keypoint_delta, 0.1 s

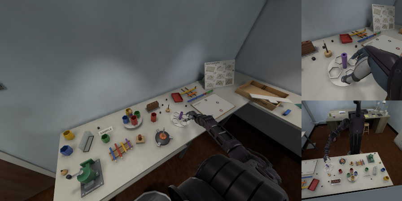R 266 609 483, -53 80 28, 48 1 88, 41, tips 13 3 105, 13 76 105, 5 36 62, -8 34 55, -18 33 49. Base. Head -31 42. Camera 710, 0 67 74, 100 0 0

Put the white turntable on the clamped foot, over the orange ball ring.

R519501517505500511505499501t500500500i500500500m500500500r500500500l500500500 B500500500
